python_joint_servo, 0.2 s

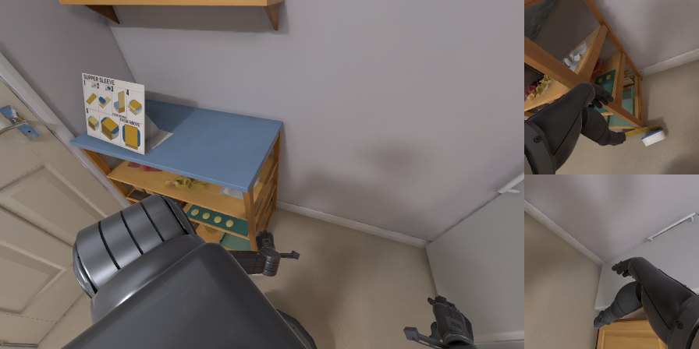R joints 22 38 -53 83 -1 -34 42, 493 -242 661, 22 -16 -96, 93 32 16, 96, tips 15 -12 123, 21 106 124, 4 106 125, -13 107 122, -28 104 102. L joints -3 24 -38 77 -32 -65 109, 319 318 547, 8 11 -99, -60 -79 -14, 68, tips 15 -6 125, 21 -88 125, 4 -89 125, -13 -89 122, -28 -91 109. Torso joints 319. Base. Head 47 45. Camera 57 59 1412, 47 52 -72, 73 -68 -2
right.servo_j([0.377, 0.656, -0.922, 1.448, -0.026, -0.602, 0.731])
right.gripper.move(0.096)
right.move_thumb(0.015, -0.012, 0.123)
right.move_index(0.021, 0.106, 0.124)
right.move_middle(0.004, 0.106, 0.125)
right.move_ring(-0.013, 0.107, 0.122)
right.move_little(-0.028, 0.104, 0.102)
left.servo_j([-0.050, 0.424, -0.655, 1.341, -0.556, -1.138, 1.903])
left.gripper.move(0.068)
left.move_thumb(0.015, -0.006, 0.125)
left.move_index(0.021, -0.088, 0.125)
left.move_middle(0.004, -0.089, 0.125)
left.move_ring(-0.013, -0.089, 0.122)
left.move_little(-0.028, -0.091, 0.109)
torso.move(0.319)
base.move(0.000, 0.000, 0.000)
head.move(0.820, 0.784)

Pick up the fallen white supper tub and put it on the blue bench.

right.servo_j([0.285, 0.594, -0.855, 1.417, -0.076, -0.706, 0.951])
left.servo_j([-0.049, 0.424, -0.655, 1.340, -0.557, -1.137, 1.903])
left.move_thumb(0.015, -0.005, 0.125)
left.move_little(-0.028, -0.091, 0.108)
head.move(0.817, 0.784)
